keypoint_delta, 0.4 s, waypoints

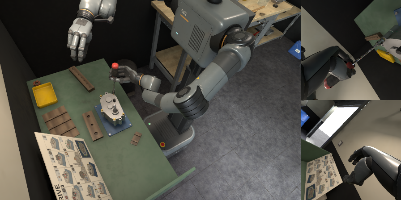R -214 491 527, -16 81 -56, -2 -57 -82, 48, tips 17 15 123, 26 79 125, 6 79 125, -13 40 67. L -127 723 634, -98 2 -21, 21 -16 -96, 0, tips 17 -36 122, 24 -56 125, 6 -47 122, -13 -52 120. Base. Camera 1807, 8 82 57, 99 -10 0

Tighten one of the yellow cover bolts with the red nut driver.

R542525518505513599532562571t500500500i500500500m500500500r500500500 L500500500500499500500499500t505466483i498528486m500505496r500503499 B500500500
